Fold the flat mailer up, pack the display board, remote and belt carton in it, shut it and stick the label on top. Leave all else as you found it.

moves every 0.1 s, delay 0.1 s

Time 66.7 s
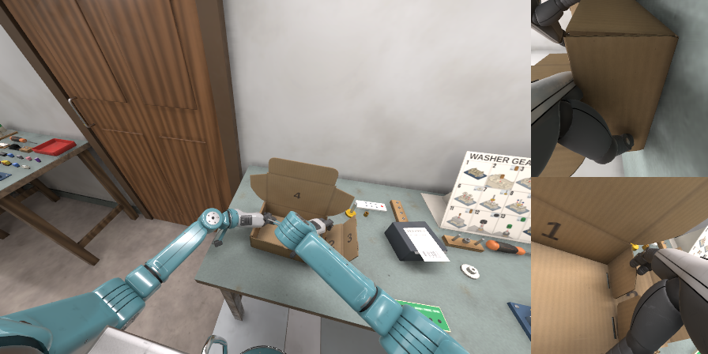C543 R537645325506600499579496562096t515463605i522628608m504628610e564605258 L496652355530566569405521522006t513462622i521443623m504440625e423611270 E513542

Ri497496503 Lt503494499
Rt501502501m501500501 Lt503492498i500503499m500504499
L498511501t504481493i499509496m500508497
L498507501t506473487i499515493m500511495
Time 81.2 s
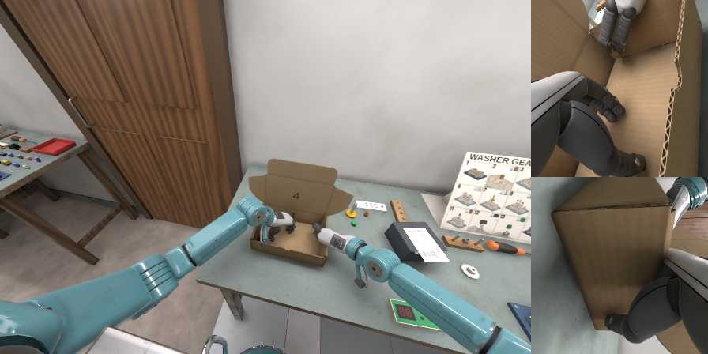C543 R553652339506568573408475531009t512535623i520557623m504560624e605598241 L514656338500600500413500450056t514489624i521418625m504418625e439607281 E513542

Rt505513496i500496498m500499499
Rt504512497i500497499
Rt504510497m501500500
Ri500498499
Rt504509498
hold
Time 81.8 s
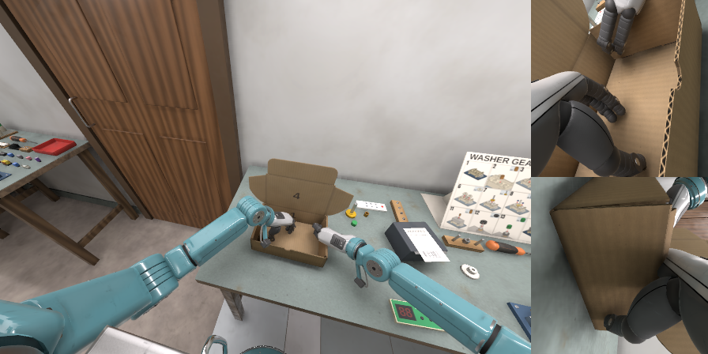C543 R553652340506567574408475531012t513533623i521558624m505561624e605597241 L515656338500600500413500451056t514489624i521418625m504418625e439607281 E513542

Rt503508498i500498500m499500500
hold
R504514500t504518494i500492497m500497499
R504510500t506529488i499484493m500493497
R503506501t506529487i499484493m500492497
R501501501t506529487i499483493m500491497
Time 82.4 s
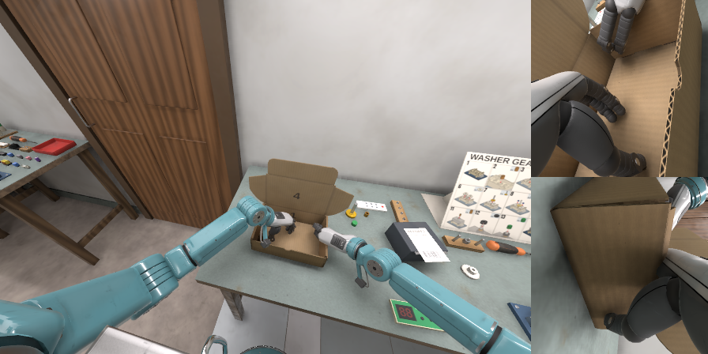C543 R554652339507568573408477531007t513536622i521556623m504560623e605598240 L515656338500600500413500451056t515489624i521418625m504418625e439607281 E513542

R501499501t506529487
R499499501t505528487i499482492m501490496
Rt505529486m501490496
hold
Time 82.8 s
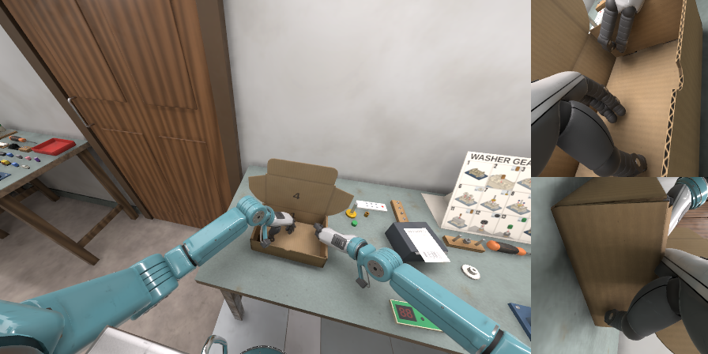C543 R554652339508567573408477531004t515538623i525555623m504560624e605598239 L514656337500600500413500451056t515490624i521419625m504419625e439607281 E513542

R499503500
R499507500
R500511500
R500514500
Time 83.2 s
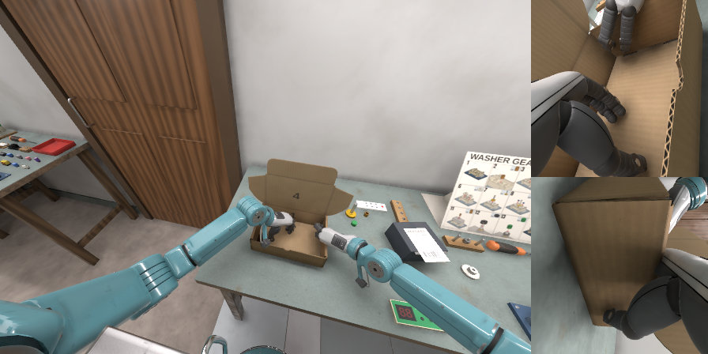C543 R554652340507566575408476530004t516538623i528553623m505559624e605597241 L514656338500600500413500451056t515490624i521419625m504418625e439607281 E513542

R500516499i492487494
hold
hold
Ri499484492
